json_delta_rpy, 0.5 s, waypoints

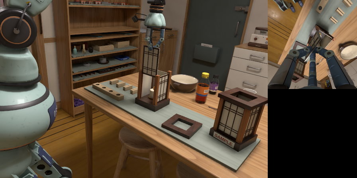R 497 153 317, -4 -2 -100, 83 55 -4, 0, tips 0 -9 147, 5 5 147, -7 5 146. Base. Camera 156 -765 510, 26 89 -38, 96 -26 6

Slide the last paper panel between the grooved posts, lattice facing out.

{"arm": {"position": {"x": 0.4, "y": -0.3, "z": -76.1}, "rotation": {"roll": 0.5, "pitch": -0.2, "yaw": 0.0}, "thumb": {"thumb_x": -0.5, "thumb_y": 13.4, "thumb_z": -7.2}, "index": {"index_x": -13.0, "index_y": -11.0, "index_z": -9.0}, "middle": {"middle_x": 12.8, "middle_y": -8.9, "middle_z": -8.8}}, "base": {"forward": -0.1, "left": 0.0, "turn_left": 0.0}}
